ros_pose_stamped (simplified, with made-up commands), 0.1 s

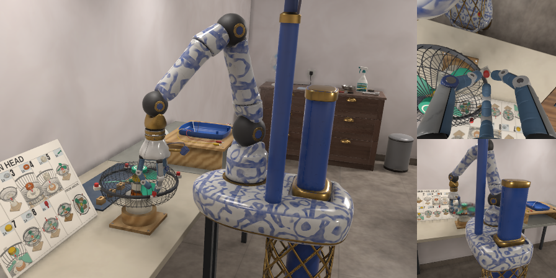R 290 248 186, 0 0 -100, 26 96 0, 20, tips 0 -18 147, 16 9 147, -15 9 146. Base. Camera -201 1334 682, 28 -92 -28, -95 -30 4
pose: {position: {x: 0.2901, y: 0.2484, z: 0.1860}, orientation: {x: -0.133, y: -0.991, z: 0.000, w: 0.002}}
gripper: {position: 0.0203}
thumb: {thumb_x: 0.0000, thumb_y: -0.0185, thumb_z: 0.1468}
index: {index_x: 0.0158, index_y: 0.0090, index_z: 0.1469}
middle: {middle_x: -0.0154, middle_y: 0.0090, middle_z: 0.1463}
base: {forward: 0.0000, left: 0.0000, turn_left: 0.000}

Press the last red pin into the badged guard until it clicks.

pose: {position: {x: 0.2911, y: 0.2487, z: 0.1838}, orientation: {x: -0.128, y: -0.992, z: 0.004, w: 0.000}}
gripper: {position: 0.0098}
thumb: {thumb_x: 0.0000, thumb_y: -0.0125, thumb_z: 0.1468}
index: {index_x: 0.0108, index_y: 0.0060, index_z: 0.1469}
middle: {middle_x: -0.0114, middle_y: 0.0070, middle_z: 0.1463}
